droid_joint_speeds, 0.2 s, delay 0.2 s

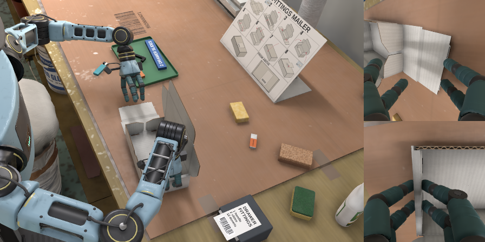R joints 79 36 -83 97 80 -91 -34, 485 -129 53, 1 -1 -100, -7 100 -1, 3, tips 19 -18 130, 19 1 130, -19 1 130, -19 -18 130. L joints 29 64 -32 99 106 -76 -62, 460 239 52, 4 -66 -75, -15 74 -66, 89, tips 19 36 131, 19 -70 129, -19 -35 131, -19 35 131. Torso joints 637. Base. Camera 270 -739 1061, 24 62 -75, 96 -28 8

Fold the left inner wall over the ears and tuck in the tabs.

[0.00, 0.00, 0.00, 0.00, 0.00, 0.00, 0.00, 1.00, 0.000, 0.000, 0.000, 0.000, 0.000, 0.000, 0.000, 0.000, 0.000, 0.000, 0.000, 0.000, -0.01, -0.03, -0.01, -0.03, -0.02, 0.01, -0.04, 0.35, 0.000, 0.000, 0.000, 0.000, 0.042, 0.000, 0.000, 0.000, 0.000, 0.000, 0.000, 0.000, 0.000, 0.000, 0.000, 0.00]
